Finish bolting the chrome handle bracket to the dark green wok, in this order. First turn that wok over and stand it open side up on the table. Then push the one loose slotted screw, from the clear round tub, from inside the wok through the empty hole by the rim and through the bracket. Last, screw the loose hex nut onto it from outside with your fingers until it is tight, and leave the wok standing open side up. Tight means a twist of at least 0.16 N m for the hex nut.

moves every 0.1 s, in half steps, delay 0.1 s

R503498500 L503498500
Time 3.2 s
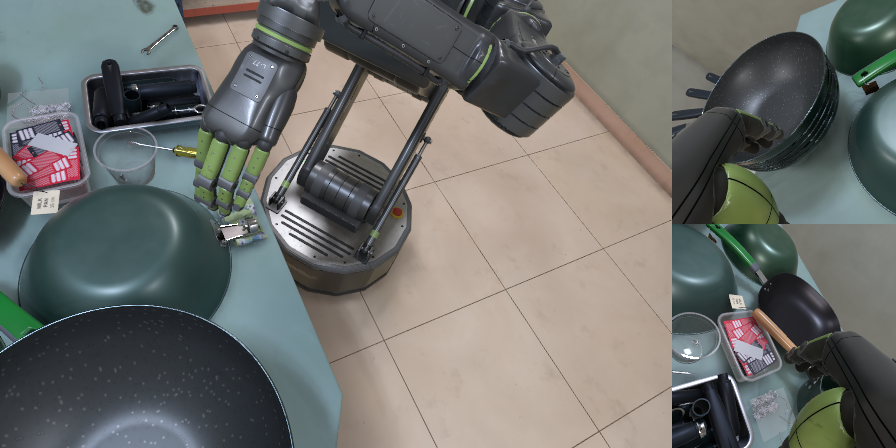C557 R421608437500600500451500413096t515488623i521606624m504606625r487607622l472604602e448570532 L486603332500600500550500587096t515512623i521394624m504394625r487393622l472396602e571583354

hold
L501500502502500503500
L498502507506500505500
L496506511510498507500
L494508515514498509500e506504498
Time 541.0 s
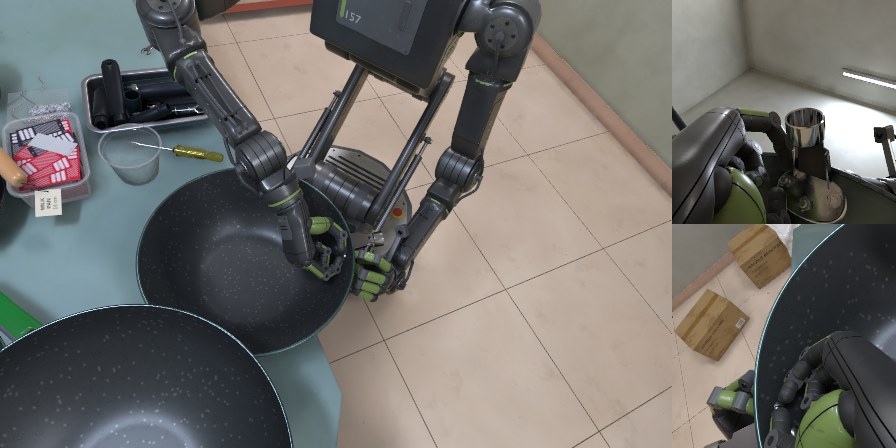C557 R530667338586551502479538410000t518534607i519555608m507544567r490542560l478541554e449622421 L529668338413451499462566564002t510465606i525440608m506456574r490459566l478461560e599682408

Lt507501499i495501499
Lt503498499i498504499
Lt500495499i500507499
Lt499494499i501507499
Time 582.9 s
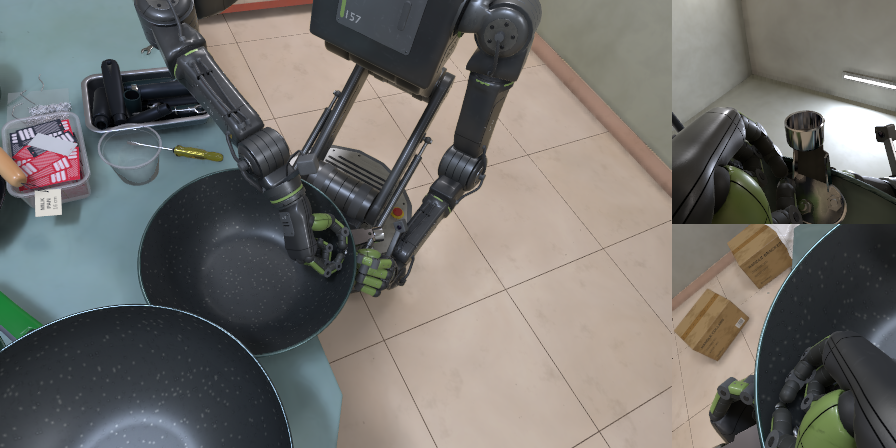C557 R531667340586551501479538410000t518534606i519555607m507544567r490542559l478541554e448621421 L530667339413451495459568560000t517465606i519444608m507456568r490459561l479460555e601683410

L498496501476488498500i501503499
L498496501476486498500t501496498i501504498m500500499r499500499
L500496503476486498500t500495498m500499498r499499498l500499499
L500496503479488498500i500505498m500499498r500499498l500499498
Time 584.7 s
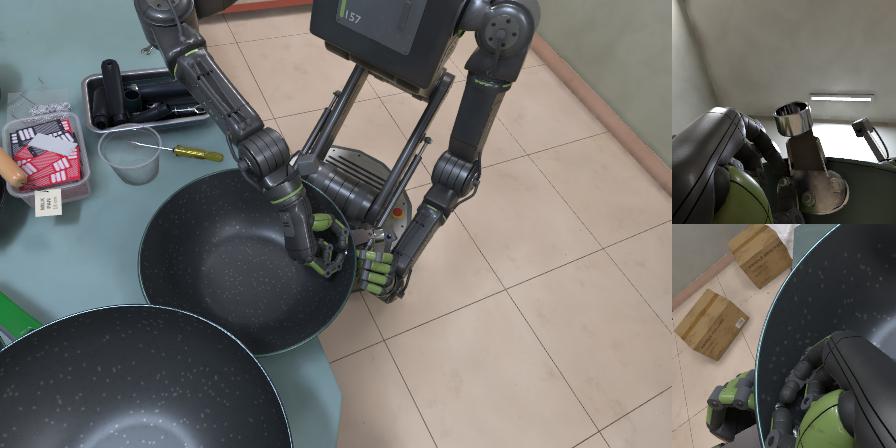C557 R531667340586551501479538410000t518534606i519555607m507544567r490542559l478541554e448621421 L530667339413452495454579540005t518467607i518439608m507456570r490458561l479461554e596681404

L498500501525514504500r500500502l500500502
L498500501525514504500m500500502r500500502l500500502
L500500503527514502500
L500500503527512502500m500500501r500501501l500500502
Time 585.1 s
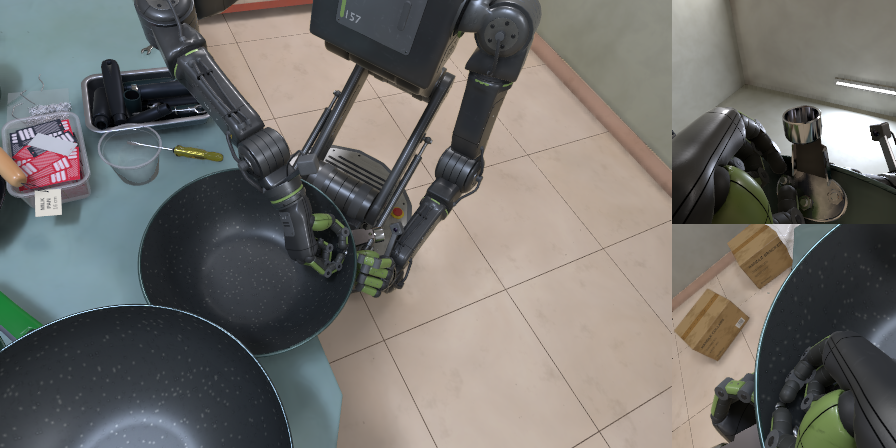C557 R531667340586551501479538410000t518534606i519555607m507544567r490542559l478541554e448621421 L530668339413450495458569559004t518467607i518439608m506457573r490458564l478461558e599682408

L500500503524512502500r500501501
L500498503514508502500
Lr500501501
hold
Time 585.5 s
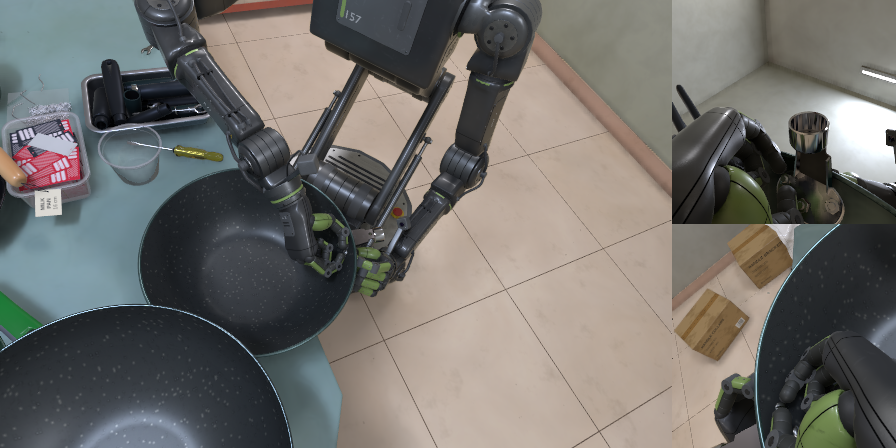C557 R531667340586551501479538410000t518534606i519555607m507544567r490542559l478541554e448621421 L530668339414450495462559571004t517467606i518439608m506457574r490459565l478461559e603683412

Lr500501501
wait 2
L498496501498502497500
L498496501495504494500
L498496501495504494500
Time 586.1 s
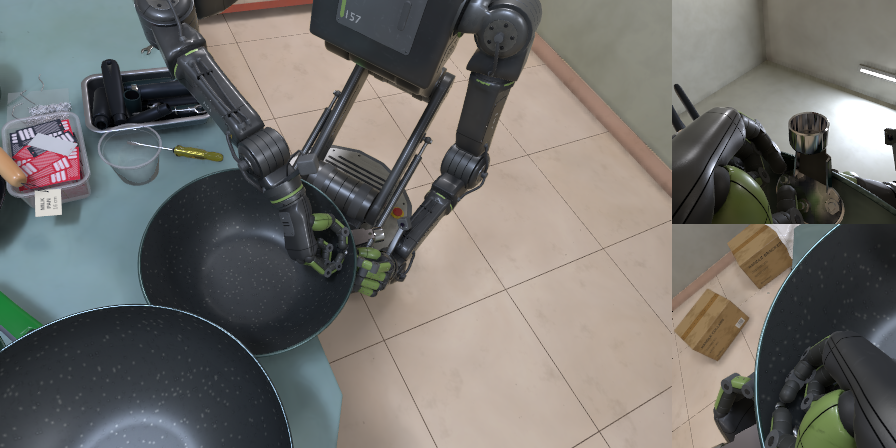C557 R531667340586551501479538410000t518534606i519555607m507544567r490542559l478541554e448621421 L530668339413451496463560571004t518467606i518439608m506457574r490460566l478461559e603683411

L498496501495502494500
L498496501492504493500
L497496502494504495500
L497496502498502497500
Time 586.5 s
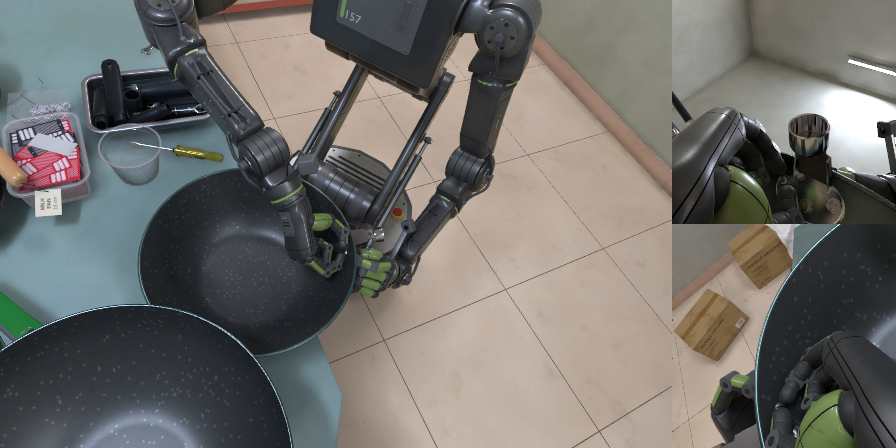C557 R531667340586551501479538410000t518534606i519555607m507544567r490542559l478541554e448621421 L530668339411455501468565569004t518467607i518439608m506457574r490460566l478461559e605682409

hold
hold
L498498504t500495500i501505500
hold
Li499500500
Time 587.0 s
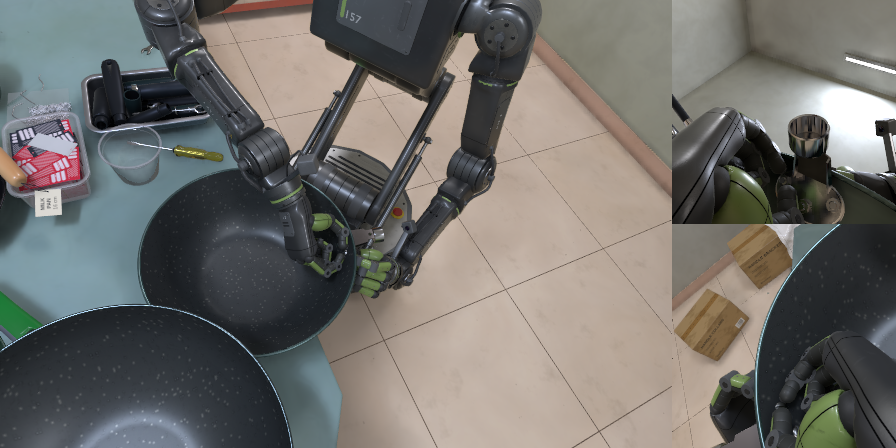C557 R531667340586551501479538410000t518534606i519555607m507544567r490542559l478541554e448621421 L530668339410456501469566569003t518466607i518440608m506457574r490460566l478461559e606682408

Lt499500500i499498500
Lt500495496i501508496m500500499r500500499l501500499
Li502510496m500500497r500500497l501499498
Lt501496497i502508497
Lt501494496i501507497m500500497r500500497l500499498
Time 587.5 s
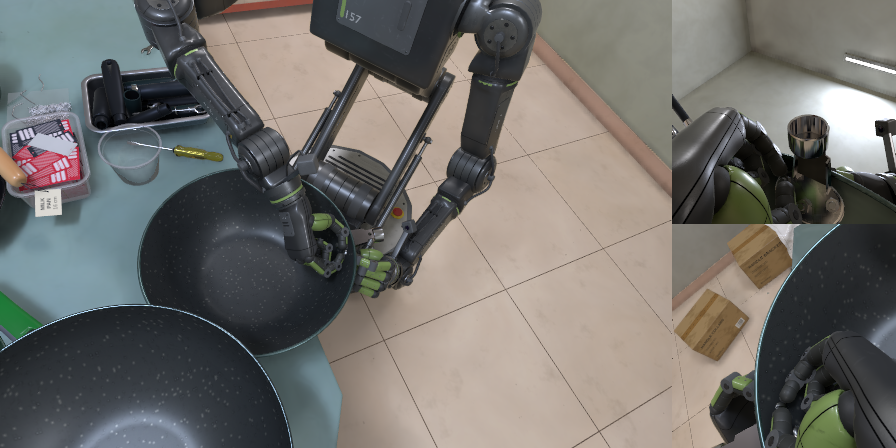C557 R531667340586551501479538410000t518534606i519555607m507544567r490542559l478541554e448621421 L530668339410456501469566569000t518464606i519443607m506457572r490460564l479460558e606682408

Li501507497r500499498
Lt501492495i501509496m500500498l500500499
hold
Lt501491495i502510495r500499499l500500499
hold
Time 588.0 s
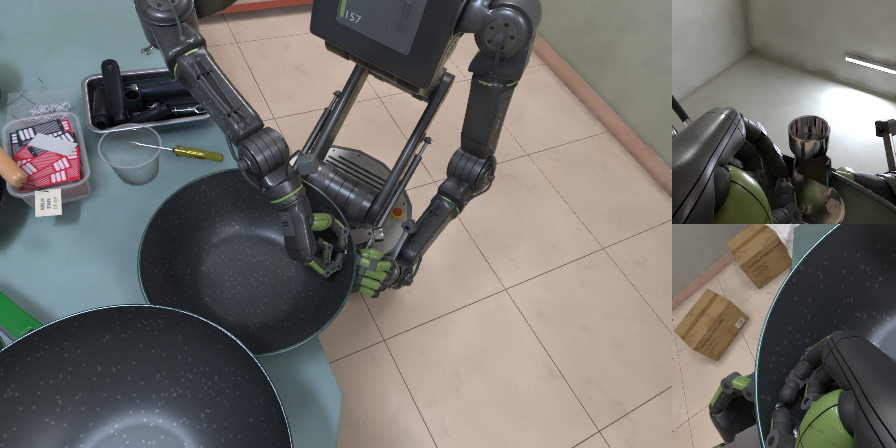C557 R531667340586551501479538410000t518534606i519555607m507544567r490542559l478541554e448621421 L530668339410456501469566569000t518464606i519443607m506457569r490459562l479460556e606682408

Lt501489494m500500499r500500499l500500499
Li501511494
Lt501488493i501512493r499500499
hold
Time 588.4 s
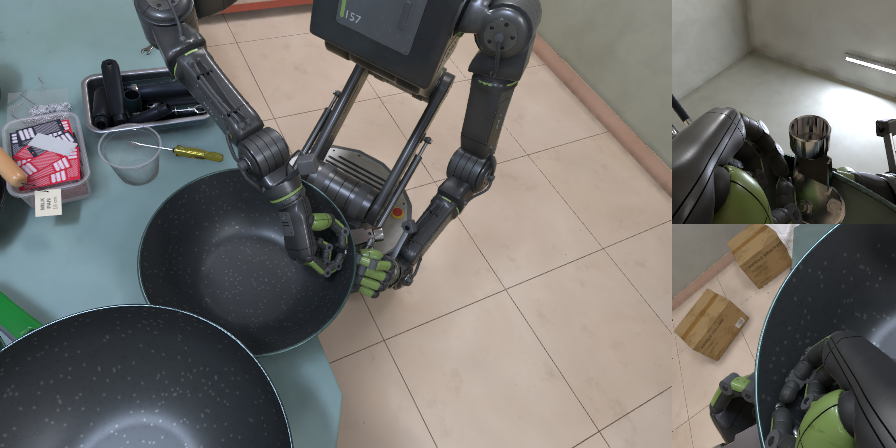C557 R531667340586551501479538410000t518534606i519555607m507544567r490542559l478541554e448621421 L530668339410456501469566569000t517464606i519443608m506457568r490459561l478460555e606682408

L500498503496498498500t502487492i502513492m500499499l500500499
L500498503490494497500
Rt499503498i500498500 L500498503487492500500t502485491i502514491m500500499r500499499
L500498503484492499500
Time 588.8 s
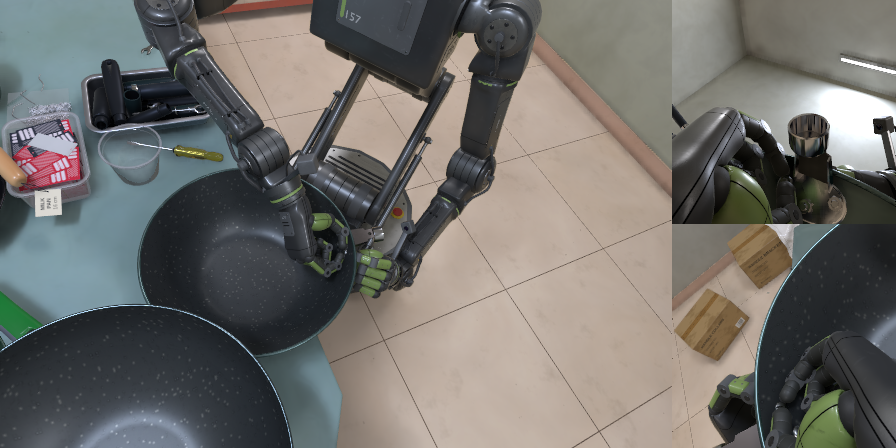C557 R531667340586551501479538410000t518534606i519555607m507544567r490542559l478541554e448621421 L530668339410457501468569565000t518464606i520443608m506456567r490459560l478460554e606682408

L500498503484492499500t502484490i502516490m500500499l501499499
L500498503484492499500
L500498503489494498500t503483489r500500499
Lt503482489i504517489m500500499
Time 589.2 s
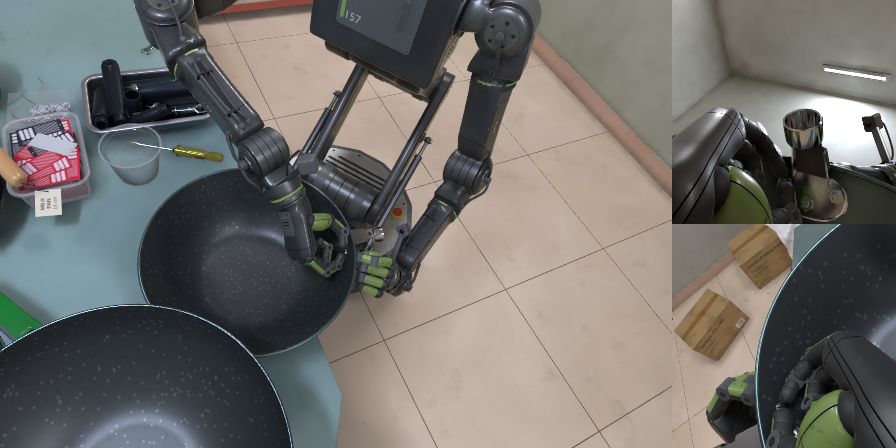C557 R531666340586551501479538410000t517534606i519555608m507544567r490542559l478541554e448621421 L530668339410457500464576555000t518464607i519443608m506456566r490458559l479459553e603682406

hold
Lt503481488i504518488m500500499r500500499l500500499
hold
Lt503480487i504519487r500500499
hold
Lt503479486i504520486m500500499r500499499
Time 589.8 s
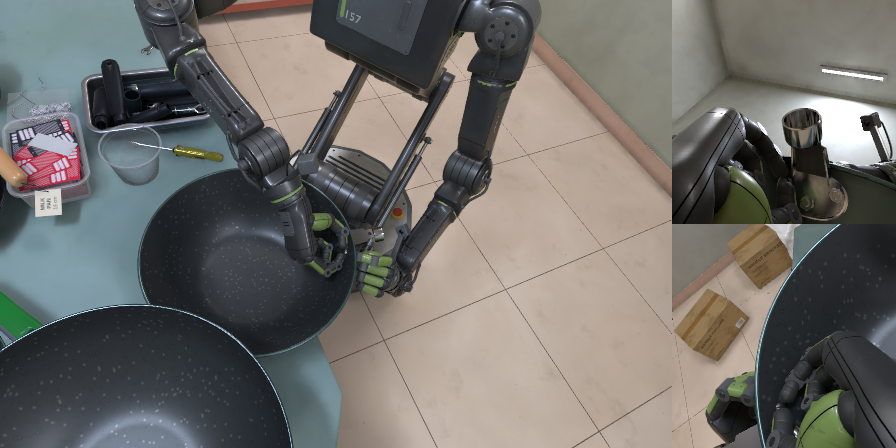C557 R531666340586551501479538410000t517534606i519555608m507544567r490542559l478541554e448621421 L530668339409458500464576554000t518464607i519443608m506456565r490458558l478459552e603681406

hold
L498498501496496501500t504478485i505521485l500499499
L498498501487492500500
L498498501482490499500t504477484i505522484m500499499r500500499
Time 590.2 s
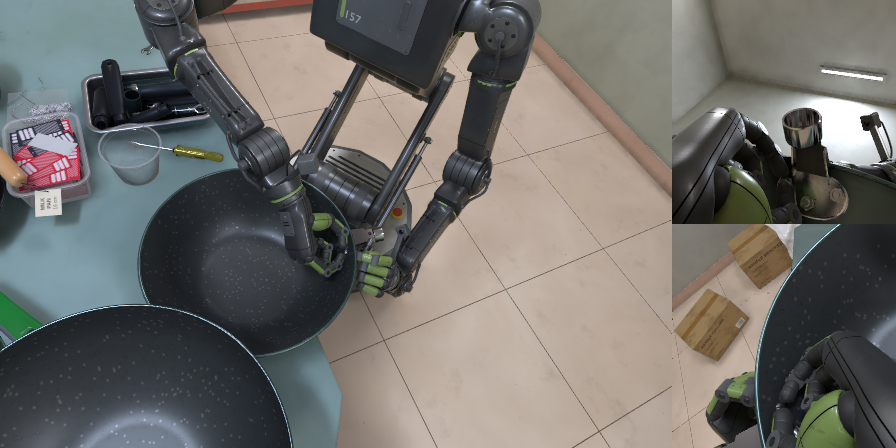C557 R531666340586551501479538410000t517535606i519555608m507544567r490542559l478541554e448621421 L530668339410457500464577553000t518463607i519443608m506456564r490457557l478459552e603681406

L500498503482490499500
L500498503482490499500
L500496503480490500500
L500496503484492499500
